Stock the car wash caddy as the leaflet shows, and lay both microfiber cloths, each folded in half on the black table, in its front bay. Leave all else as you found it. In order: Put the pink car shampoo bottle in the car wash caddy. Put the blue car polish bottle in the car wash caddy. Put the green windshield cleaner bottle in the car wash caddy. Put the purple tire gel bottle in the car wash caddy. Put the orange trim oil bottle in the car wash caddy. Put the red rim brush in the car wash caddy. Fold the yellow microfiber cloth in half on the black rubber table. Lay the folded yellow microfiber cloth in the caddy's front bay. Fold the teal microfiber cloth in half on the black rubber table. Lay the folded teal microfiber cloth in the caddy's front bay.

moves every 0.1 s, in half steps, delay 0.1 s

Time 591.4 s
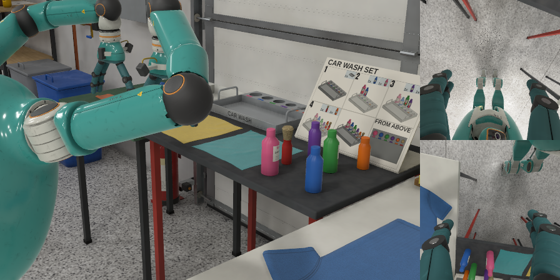C520 R479591560500600500421500562126t500425646i512574647m488574647e493563494 L433600643499600500579501439126t500575645i512426647m488426647e366554673

hold
R500492498 L500492500e502504502
R498476498502500498500e498480498 L498474498502500500500e506504503
R498458498e496464496 L498456498502500498500e508496499
R500450498e491452495 L500450498e507488495
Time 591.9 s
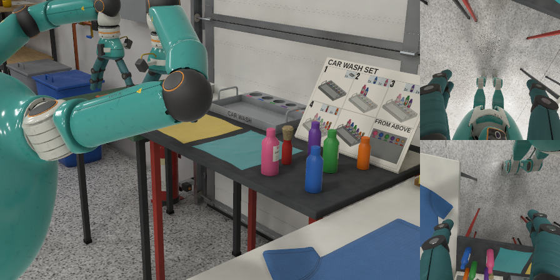C520 R479586560501600501421500562126t500425646i512574647m488574647e492559494 L433594642500600501579500439126t500575645i512426647m488426647e367554673

R500456498e489448493 L500456500e505486491
R502472502e487448489 L502474502e503488492
R504492504498502500500e491462491 L502498502498500502500e504502496
R502504502e496484498 L502508502e504510500
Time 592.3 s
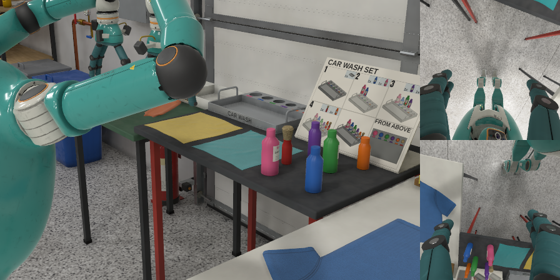C520 R479579560501600500422500562126t500425646i512574647m488574647e490549492 L433588642500600500579500439126t500575645i512426647m488426647e368551671

Re500500502
hold
hold
R502498498502496500500 L486498504500486500500e482486504
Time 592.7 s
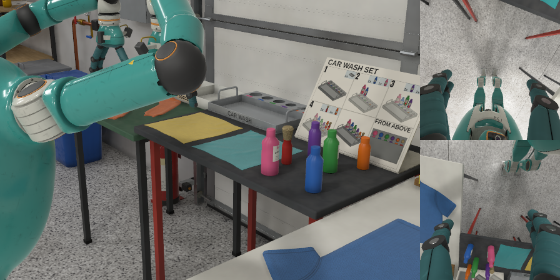C520 R479580560501600500422501562126t500425646i512574647m488574647e490549492 L433589643499600500579500439126t500575645i512426647m488426647e368553672

R506500497502492500500 L475498507500472500500e464468506
R507500495502490500500 L461496511498458500500e445456508
R507502493502490500500 L451496514498446498500e437464511
R509502491504488500500 L446496516498438498500
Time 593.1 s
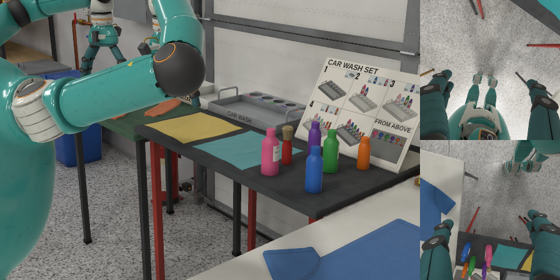C520 R481580559501600501418500557126t500425646i512574647m488574647e489549490 L425588645500600499594500466126t500575645i512426647m488426647e358545674

R511502491504484500500 L444496517496436500500
R513504490504482500500 L442498517496436500500
R515502488504480498500 L444496517498436500500
R514502486504480498500 L444496517498436500500
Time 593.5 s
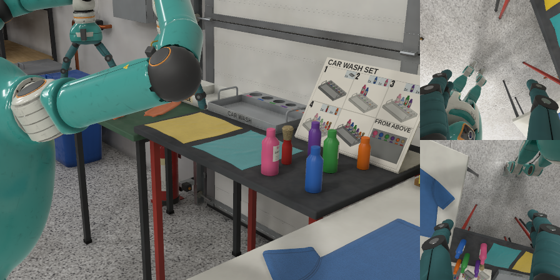C520 R483581556501600504411499545126t500425646i512574647m488574647e487551485 L413588649501600498599499514126t500575645i512426647m488426647e343543676

R516502486506478499500 L444496517496436500500
R519504488506478499500 L444498517496436498500
R518504486506478499500 L444498517498436500500e429488494
R516502486506476497500 L442496517498436500500
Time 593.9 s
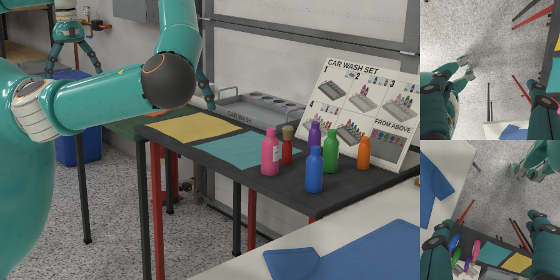C520 R487581554500600509405497530126t500425646i512574647m488574647e485553480 L400587652503600497581499559126t500575645i512426647m488426647e328542676

R516502486506476497500 L441494515498436500500
R516504486506478499500 L442496517498436498500
R516504486504478500500 L442498517498436498500
R518502486504478498500 L442496517500438498500
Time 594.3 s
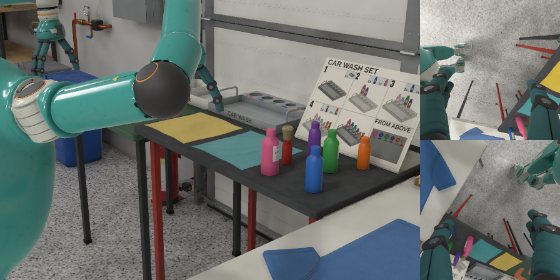C520 R491582550499599513401497512126t500425646i512574647m488574647e483555476 L388587656506600498543499590126t500575645i512426647m488426647e312542674

R519504488506478497500 L442496517500438498500
R517504488506478499500 L442498517500436498500
R515504488504480500500 L442498517500436498500
R515504488504482500500 L442496517500436498500
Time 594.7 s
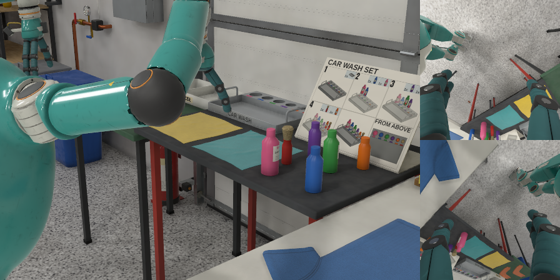C520 R494583548497599517400498495126t500425646i512574647m488574647e481557473 L375586660508600502496499600126t500575645i512426647m488426647e297543668

R513502490504484500500 L442496517500436498500
R511502491504486498500 L442496517500436498500
R509502491504486498500 L442496517500436498500
R507502493502490500500 L445498514500442498500
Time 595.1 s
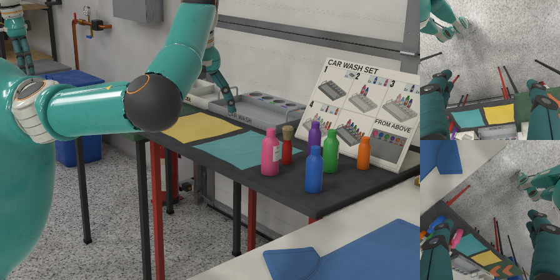C520 R497584546496598519401500484126t500425646i512574647m488574647e480559470 L362585663508599506449499586126t500575645i512426647m488426647e285546662

R507502495502492500500 L451498514500448498500
R506500497502494500500 L465498510498460500500
R504500498502494500500 L477498507498474500500
L488500503500486500500
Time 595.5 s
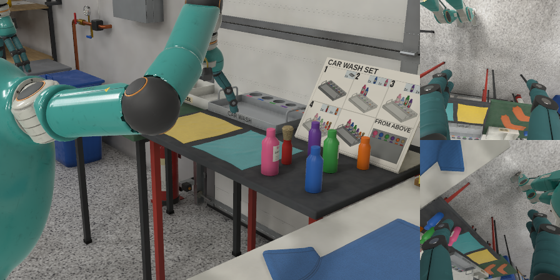C520 R498584545495598521402500478126t500425646i512574647m488574647e479560470 L353585666507599508425500567126t500575645i512426647m488426647e278549657

hold
L500500500
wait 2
B504501496
B510504489
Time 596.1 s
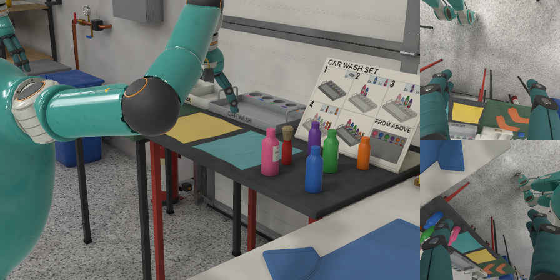C520 R498584545495598521402500478126t500425646i512574647m488574647e479560470 L353585666507599508424500565126t500575645i512426647m488426647e278549657

B518506481
B526509473
B533511466
B540513459
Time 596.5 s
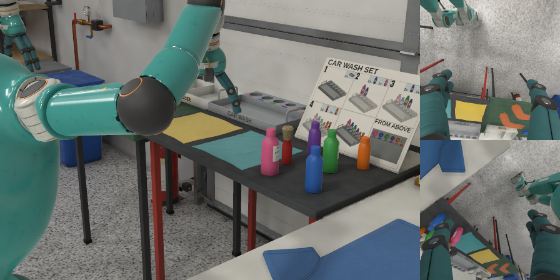C520 R500584545497598521401500485126t500425646i512574647m488574647e476560472 L364585675507599508429500570126t500575645i512426647m488426647e290549674

B546514453
B551515447
B555517443
B559518439
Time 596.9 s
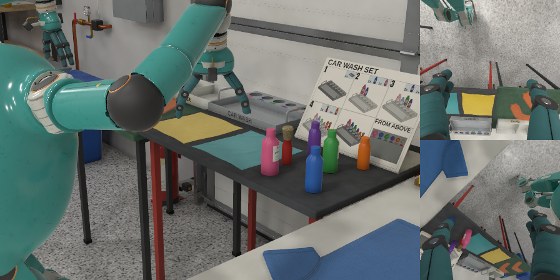C520 R506584546500598521400500500126t500425646i512574647m488574647e470560477 L390585695509599507440500580126t500575645i512426647m488426647e319549707

B562518435
B565519432
B567519431
B568519430
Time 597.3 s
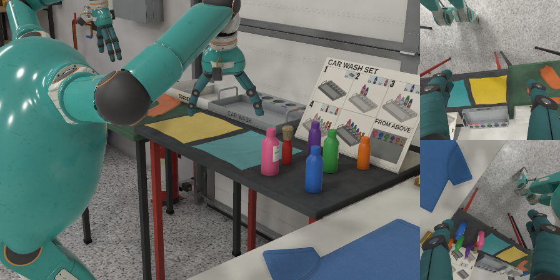C520 R513584545504598521402500520126t500425646i512574647m488574647e465560485 L429585715510599505457500590126t500575645i512426647m488426647e363549740

B568520430
B566520431
B564519433
B562518436
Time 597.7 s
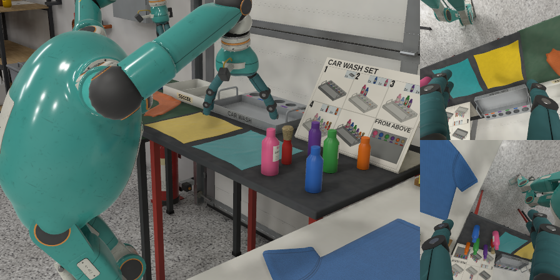C520 R520584543508598520408500540126t500425646i512574647m488574647e460560495 L475585727510599502477500597126t500575645i512426647m488426647e415549765

B558517440
B553516445
B548515450
B542513456
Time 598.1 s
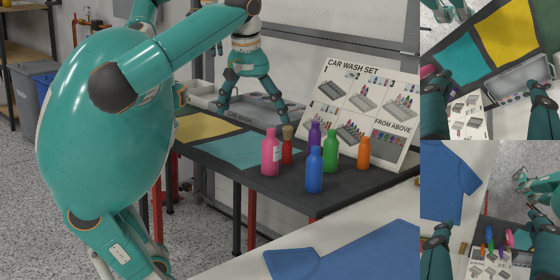C520 R526584540512598518417500556126t500425646i512574647m488574647e459560503 L514585729510599501495500600126t500575645i512426647m488426647e460549777

B536511462
B530510469
B523508476
B515505484
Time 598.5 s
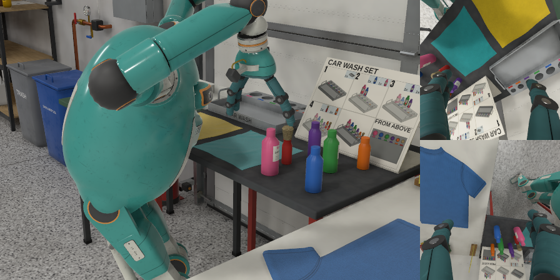C520 R530584537514598516424500564126t500425646i512574647m488574647e458560507 L538585726510599499506500600126t500575645i512426647m488426647e487549780

B507502492
hold
hold
hold
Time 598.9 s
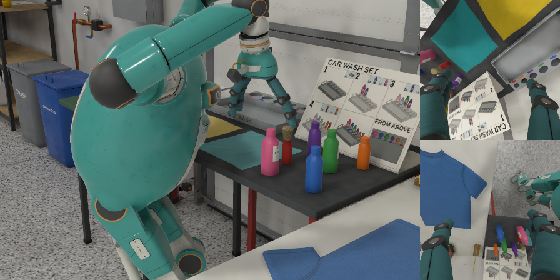C520 R530584537514598516425500566126t500425646i512574647m488574647e458560508 L542585725511599499508500600126t500575645i512426647m488426647e490549780

hold
hold
hold
hold
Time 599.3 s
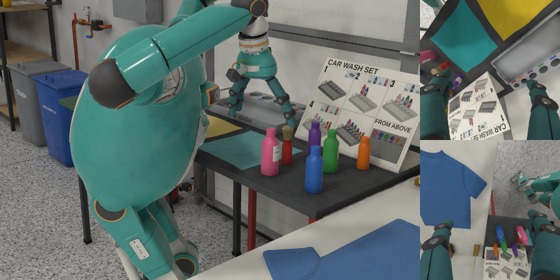C520 R530584537514598516425500566126t500425646i512574647m488574647e458560508 L542585725511599499508500600126t500575645i512426647m488426647e490549781

L500506480500506500500t500495500i500505500m500505500
L501516458500512502500t500488500i500512500m500512500
L504526433500520504500t500488500i500512500m500512500
L504532413500526504500t500490500i500511500m500511500
